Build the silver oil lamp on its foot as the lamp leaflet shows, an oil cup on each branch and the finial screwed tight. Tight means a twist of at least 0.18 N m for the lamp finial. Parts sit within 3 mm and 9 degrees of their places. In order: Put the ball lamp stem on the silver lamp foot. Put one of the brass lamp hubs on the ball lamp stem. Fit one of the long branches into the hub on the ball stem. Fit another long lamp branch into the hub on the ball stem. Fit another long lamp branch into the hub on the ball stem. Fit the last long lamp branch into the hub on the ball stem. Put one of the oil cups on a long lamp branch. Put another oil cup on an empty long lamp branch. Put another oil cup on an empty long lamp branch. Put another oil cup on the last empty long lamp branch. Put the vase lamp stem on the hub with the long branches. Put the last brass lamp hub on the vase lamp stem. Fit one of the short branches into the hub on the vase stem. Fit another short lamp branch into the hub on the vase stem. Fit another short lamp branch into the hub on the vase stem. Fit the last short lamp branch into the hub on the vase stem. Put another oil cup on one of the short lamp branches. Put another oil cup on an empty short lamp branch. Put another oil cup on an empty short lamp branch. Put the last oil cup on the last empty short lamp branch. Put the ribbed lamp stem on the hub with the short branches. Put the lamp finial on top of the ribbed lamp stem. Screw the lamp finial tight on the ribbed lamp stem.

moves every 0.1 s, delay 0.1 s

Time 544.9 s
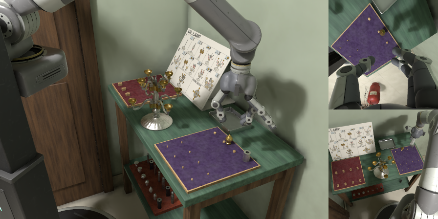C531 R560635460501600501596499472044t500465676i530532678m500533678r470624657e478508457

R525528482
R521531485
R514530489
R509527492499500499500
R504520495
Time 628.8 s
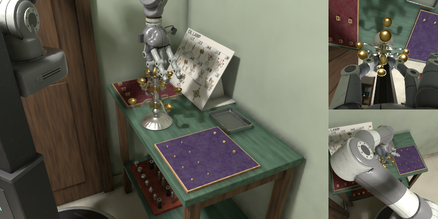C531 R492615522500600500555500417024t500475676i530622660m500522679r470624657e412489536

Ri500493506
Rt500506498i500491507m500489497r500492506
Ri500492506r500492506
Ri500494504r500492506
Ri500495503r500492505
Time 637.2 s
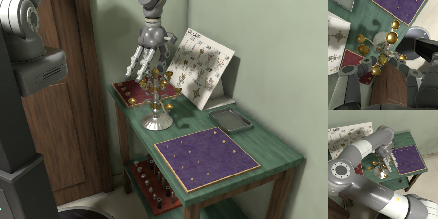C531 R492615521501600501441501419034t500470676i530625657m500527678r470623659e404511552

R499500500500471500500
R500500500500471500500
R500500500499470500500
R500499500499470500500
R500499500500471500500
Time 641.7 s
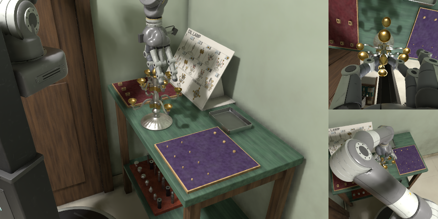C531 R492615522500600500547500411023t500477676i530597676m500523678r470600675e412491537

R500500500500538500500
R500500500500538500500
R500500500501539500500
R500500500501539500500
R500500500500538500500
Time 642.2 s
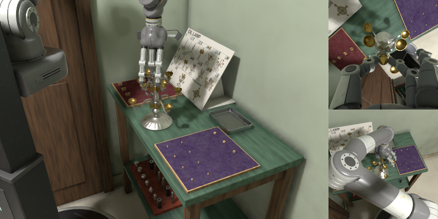C531 R492615521500600501474501403023t500477676i530597676m500523678r470600675e407500545

R500500500500538500500
R500500500500538500500
R500500499500538500500
R500500499501537500500
R500500500501537500500
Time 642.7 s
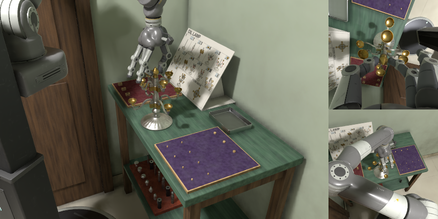C531 R492615521501600501416501446023t500477676i530597676m500523678r470600675e403513553

R500500499500538500500
R500500500500538500500
R500501500500538500500
R500500499501539500500
R500500499501539500500
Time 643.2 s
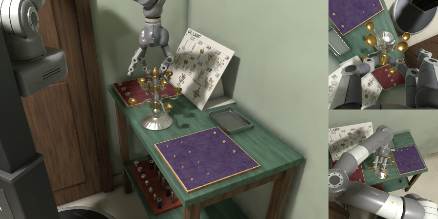C531 R492615521501600500401501516023t500477676i530597676m500523678r470600675e401526558

R500501499500535501500
R500500500500527501500
R500500500500520500500
R500500500500518500500
R500500499501518500500
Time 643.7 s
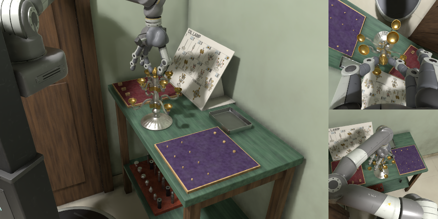C531 R492615520501600500425501566023t500477676i530597676m500522678r470600675e400536560

R500500499501518500500
R500500499500517500500
R500500500500510500500
R500500500500503500500
hold
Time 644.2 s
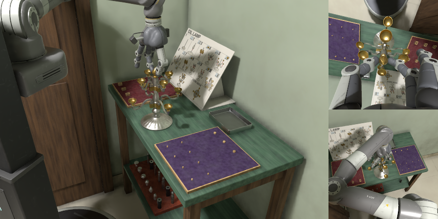C531 R492615520502600500445501584023t500477676i530597676m500522678r470600675e400544561

hold
Rt500504499m500493498r500499500
Rt500501499m500498499
Rt500499500m500501500r500501500
Rt500498500m500502500
Rt500497500m500503500
Rt500496500m500504500r500499500
Rt500496500i500505497m500502500r500504497
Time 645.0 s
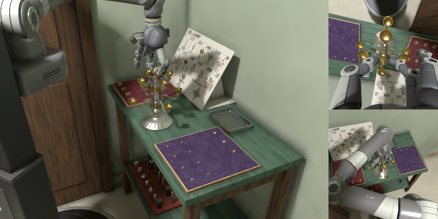C531 R492615520502600500445500584028t500474676i530597676m500526678r470601675e400545561

Ri500515491m500501500r500512492
Ri500520487r500519487
Ri500516489r500516489
Ri500513490r500512491
Ri500509493r500507494
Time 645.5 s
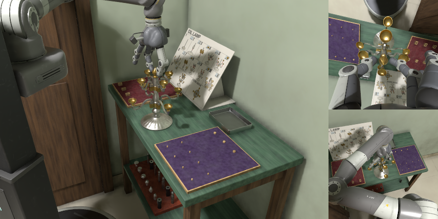C531 R492615520502600500445500584033t500471676i530617663m500527678r470619662e400545561

hold
hold
Ri500501499
Rr500501499
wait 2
R500500500500493500500
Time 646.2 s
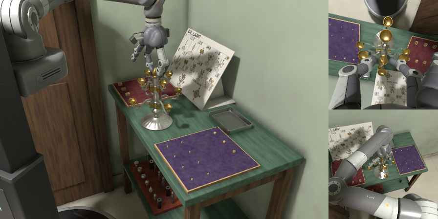C531 R492615520502600500445500584033t500471676i530625657m500527678r470624657e400545561

R500500500500481500500
R500500500500473500500
R500499500500470500500
R499500500499470500500
R500500500499470499500
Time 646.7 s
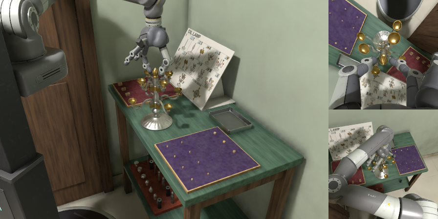C531 R492615520501600501415500553033t500471676i530625657m500527678r470624657e401538560

R500499500500470499500
R499499500500471500500
R500500499499471500500
R500500500499470500500
R500500500500470500500
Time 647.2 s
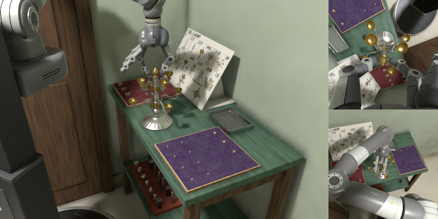C531 R492615520501600501400501498033t500471676i530625657m500527678r470624657e401527558

R500500500500471500500
R500499500500471500500
R500499500500470500500
R500500500500470499500
R500500500499471499500
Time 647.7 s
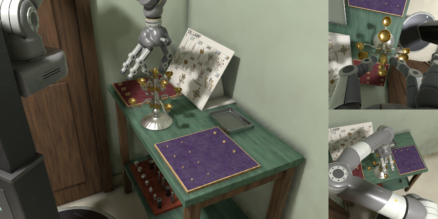C531 R492615521500600501418501443033t500471676i530625657m500527678r470625657e403516554

R500499500499471500500
R500500500500470500500
R501500500500470500500
R500500500500471500500
R500499500500471500500
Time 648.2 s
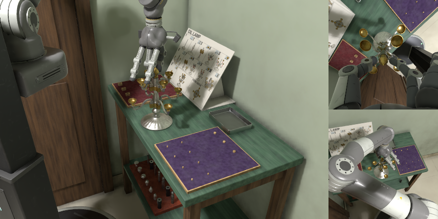C531 R493615521500600501463501407033t500471676i530625657m500527678r470625657e406506549

R499499500499470500500
R500500500499470500500
R500500500500471500500
R500500500500471500500
R500500500500471500500
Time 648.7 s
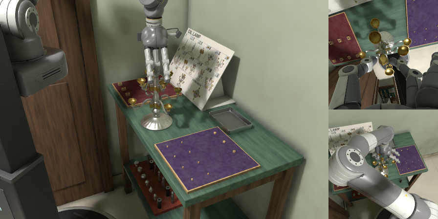C531 R492615522500600500519500402033t500471676i530625657m500527678r470625657e409496542

R500499500500470500500
R500499501500477499500
R500500500500490500500
hold
hold
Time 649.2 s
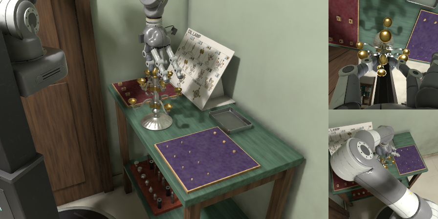C531 R492615522500600500555500417033t500471676i530625657m500527678r470625657e412490536

hold
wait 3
Rt500505500m500495500
hold
Rt500505500m500495500
Rt500505500m500499500
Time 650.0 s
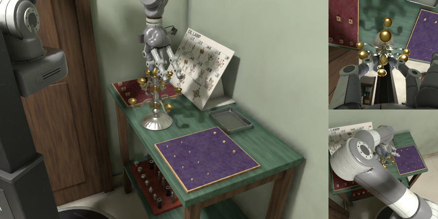C531 R492615522500600500555500416027t500474676i530625657m500524678r470625657e412490537

Rt500501500m500499500
Rt500503499i500498502m500494498r500498502
Rt500506498i500493506m500490497r500494505
Ri500493506r500493506
Rt500506498i500492506m500490497r500492506
Ri500492506r500492506
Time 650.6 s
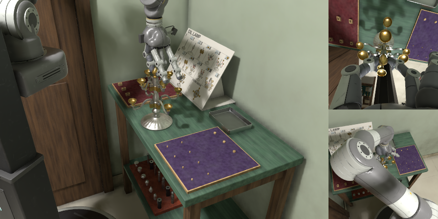C531 R492615522500600500555500416023t500476676i530619661m500522678r470620661e412490536

Ri500492506r500492506
Ri500492505r500492505
Ri500492505r500492505
Ri500492505r500492505
Ri500492505r500492505
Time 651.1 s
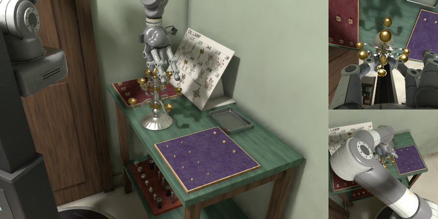C531 R492615522500600500555500416023t500476676i530607670m500522678r470607670e412490537

Ri500493504r500492504
hold
Rr500495502
hold
hold
hold
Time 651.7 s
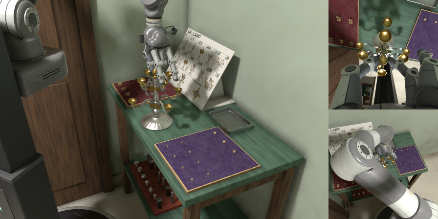C531 R492615522500600500555500416023t500476676i530598675m500522678r470596676e412490537

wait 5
R500499500500509500500
R500499500500525500500
R500500500500535500500
R500500500500538500500
R500500500500539500500
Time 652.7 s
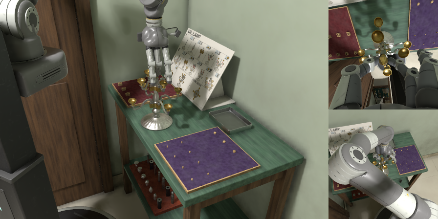C531 R492615522500600500518500402023t500476676i530598675m500522678r470596676e410494540

R500500500501539500500
R500500500501539500500
R500500500500539500500
R500500500500538500500
R500500500500537500500
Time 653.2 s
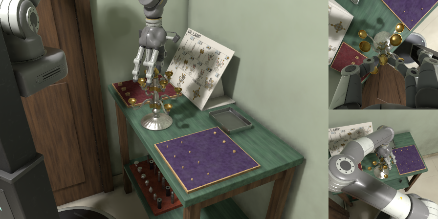C531 R492615521500600501446501416023t500476676i530598675m500522678r470595676e406505549

R500500500500537500500
R500500500500538500500
R500500500501538500500
R500500500501538500500
R500500500500538500500
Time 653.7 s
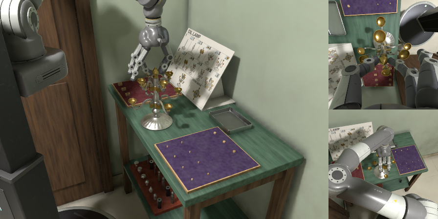C531 R492615521501600501403501474023t500476676i530598675m500522678r470595676e403518555

R500500500500538500500
R500500500501538500500
R500500499501539500500
R500500499500534501500
R500500500500525501500
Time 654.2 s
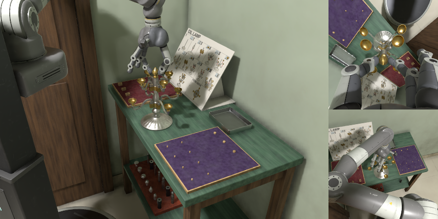C531 R492615520501600501414501551023t500476676i530598675m500522678r470596676e400533559

R500500499500520500500
R500500499500518500500
R500500500500517500500
R500500499500517500500
R500500499500517500500
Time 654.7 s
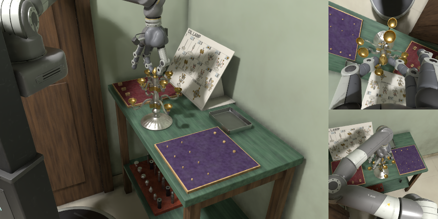C531 R492615520502600500435501576023t500476676i530598675m500522678r470596676e400538560

R500500500500511500500
hold
hold
R500500500500500500500t500505498i500499500m500492497
Rt500502499m500497499
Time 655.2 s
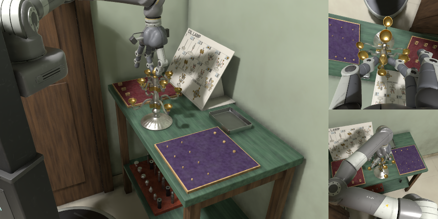C531 R492615520502600500445501584023t500476676i530598675m500522678r470595676e400546561

Rt500499500i500501500m500501500
Rt500498500i500501500m500502500
Rt500497500m500503500
Rt500496500m500504500
Rt500496500i500503498r500504498
Ri500514492r500515492
